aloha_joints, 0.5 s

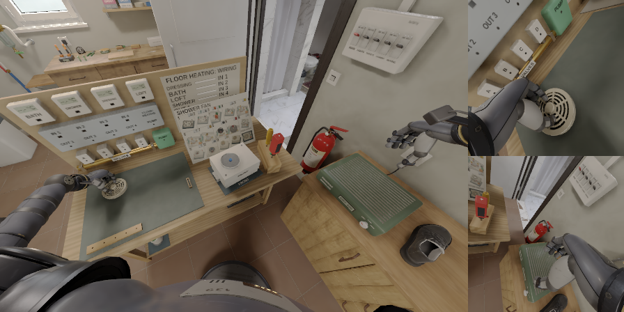R joints 89 88 -75 121 73 -74 43, 471 -400 388, 0 1 -100, 99 -14 0, 61, tips 16 9 124, 21 85 125, 4 85 125, -13 85 122, -27 87 109. L joints -12 58 9 67 76 -38 -23, 418 651 44, 0 0 -100, -98 -18 0, 21, tips 15 -21 125, 15 -72 125, 6 -43 74, -10 -40 66, -21 -39 59. Torso joints 810. Base. Head 8 50. Camera 127 11 717, 64 9 -77, 14 -99 0
[-0.211, 1.006, 0.149, 1.164, 1.334, -0.669, -0.400, 0.22, 0.015, -0.021, 0.125, 0.015, -0.072, 0.125, 0.006, -0.043, 0.074, -0.010, -0.040, 0.066, -0.021, -0.039, 0.059, 1.560, 1.531, -1.312, 2.108, 1.274, -1.294, 0.745, 0.63, 0.016, 0.009, 0.124, 0.021, 0.085, 0.125, 0.004, 0.085, 0.125, -0.013, 0.085, 0.122, -0.027, 0.087, 0.109, 0.810, 0.000, 0.000, 0.000, 0.138, 0.873]

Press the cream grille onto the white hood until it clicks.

[-0.203, 0.999, 0.143, 1.156, 1.331, -0.664, -0.405, 0.15, 0.015, -0.026, 0.125, 0.015, -0.067, 0.125, 0.006, -0.043, 0.074, -0.010, -0.040, 0.065, -0.022, -0.039, 0.059, 1.560, 1.532, -1.312, 2.108, 1.274, -1.294, 0.745, 0.63, 0.015, 0.009, 0.124, 0.021, 0.085, 0.125, 0.004, 0.085, 0.125, -0.013, 0.085, 0.122, -0.027, 0.086, 0.109, 0.810, 0.000, 0.000, 0.000, 0.137, 0.873]
